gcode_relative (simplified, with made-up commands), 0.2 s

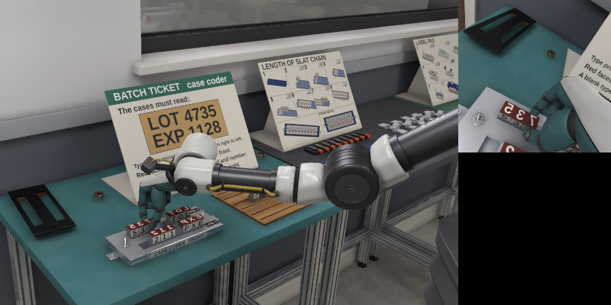R 674 -357 40, 14 14 -98, 71 -70 0, 5, tips 15 33 124, 15 61 125, 6 45 63, -10 42 56, -22 41 51. Base. Camera 427 636 637, 7 -92 -38, -99 -9 5

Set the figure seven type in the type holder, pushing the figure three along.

G91 G1 X0.0 Y0.0 Z0.0 A0.0 B0.0 C0.0 S6.3
M100 (thumb) -1.5 -13.7 3.6
M100 (index) -2.0 14.2 4.1
M100 (ring) 0.0 -0.9 0.0
